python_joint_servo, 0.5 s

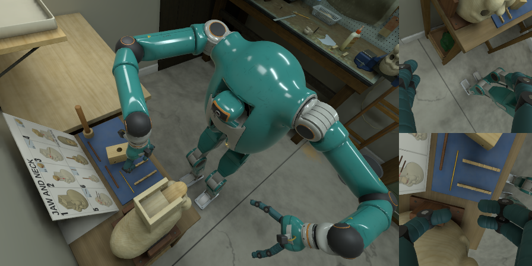R joints 89 39 -73 92 -97 87 53, 482 -62 903, 3 -2 -100, -95 -31 -2, 32, tips 0 -27 130, 12 23 130, -12 23 130. L joints -12 68 32 123 -76 81 -99, 317 361 966, 26 -53 -80, -54 -77 33, 126, tips 0 75 145, 12 -74 147, -12 -74 147. Torso joints 474. Base. Camera 639 260 1620, -49 -34 -80, -75 63 20
right.servo_j([1.547, 0.683, -1.280, 1.598, -1.693, 1.522, 0.918])
right.gripper.move(0.032)
right.move_thumb(0.000, -0.027, 0.130)
right.move_index(0.012, 0.023, 0.130)
right.move_middle(-0.012, 0.023, 0.130)
left.servo_j([-0.207, 1.190, 0.561, 2.155, -1.332, 1.417, -1.730])
left.gripper.move(0.126)
left.move_thumb(0.000, 0.075, 0.145)
left.move_index(0.012, -0.074, 0.147)
left.move_middle(-0.012, -0.074, 0.147)
torso.move(0.474)
base.move(0.000, 0.000, 0.000)

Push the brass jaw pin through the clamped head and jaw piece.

right.servo_j([1.446, 0.590, -1.307, 1.290, -1.737, 1.411, 0.975])
right.move_thumb(0.000, -0.025, 0.130)
right.move_index(0.012, 0.024, 0.130)
left.servo_j([-0.208, 1.189, 0.562, 2.155, -1.332, 1.417, -1.731])
